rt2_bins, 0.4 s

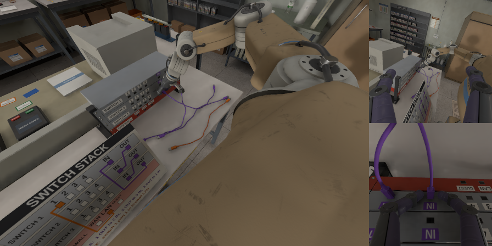R 498 -399 919, 49 2 -87, 1 100 2, 25, tips 0 -21 146, 0 21 146. L 319 180 1325, 20 -98 -7, -93 -21 30, 126, tips 0 75 146, 0 -74 147. Base. Head -50 56. Camera 63 -54 1413, 36 -43 -83, -77 -64 0

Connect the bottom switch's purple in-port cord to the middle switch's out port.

0 114 121 147 128 128 121 199 128 128 128 128 128 128 128 128 128 128 128 128 0 128 128 128 128 128 128 128 128 128 128 128
